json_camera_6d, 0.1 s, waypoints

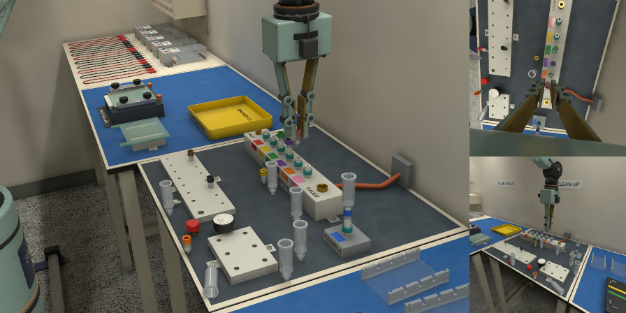R 135 -63 1122, 6 89 45, 93 -21 30, 15. Base. Camera 600, -7 -90 -44
{"arm": {"position": [0.135, -0.063, 1.122], "rotation": [-0.358, -0.403, 0.842, 0.932, -0.209, 0.296], "gripper": 0.015}, "base": [0.000, 0.000, 0.000]}

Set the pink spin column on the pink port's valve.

{"arm": {"position": [0.152, -0.042, 1.108], "rotation": [-0.357, -0.385, 0.851, 0.931, -0.220, 0.291], "gripper": 0.011}, "base": [0.000, 0.000, 0.000]}
